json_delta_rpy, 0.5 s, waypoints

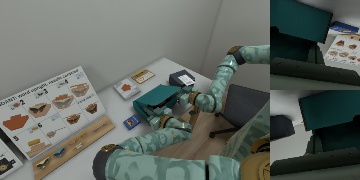R 482 -71 898, 96 -1 -27, 1 100 0, 2. L 483 123 894, 96 -2 -26, 1 100 -3, 2. Base. Camera 160 382 1430, 61 -39 -69, -61 -79 -10

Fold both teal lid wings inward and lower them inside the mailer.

{"right": {"position": {"x": 2.4, "y": 0.8, "z": 7.7}, "rotation": {"roll": 0.0, "pitch": 6.3, "yaw": 0.7}, "grip": 0.00}, "left": {"position": {"x": 4.2, "y": -1.1, "z": 10.1}, "rotation": {"roll": 0.1, "pitch": 6.2, "yaw": -0.7}, "grip": 0.00}, "base": {"forward": 0.1, "left": 0.0, "turn_left": 0.0}}
